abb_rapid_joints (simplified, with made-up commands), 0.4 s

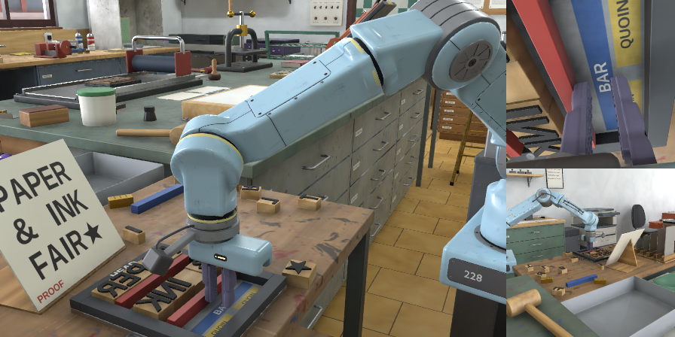R joints 9 55 -32 74 11 71 105, 626 -271 30, -1 0 -100, -18 98 0, 16. Torso joints 490. Base. Camera 1044 132 388, -74 -60 -30, -63 78 0
MoveAbsJ [9.0,55.1,-32.0,73.5,10.5,70.5,105.1], v10, fine, tool0;
g_MoveTo 15.9;
Set_torso [490.0];
Set_base [0.0,0.0,0.0];

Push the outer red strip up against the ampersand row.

MoveAbsJ [12.1,57.3,-31.7,68.5,9.4,73.6,103.4], v80, fine, tool0;
Set_base [-0.1,0.0,0.0];
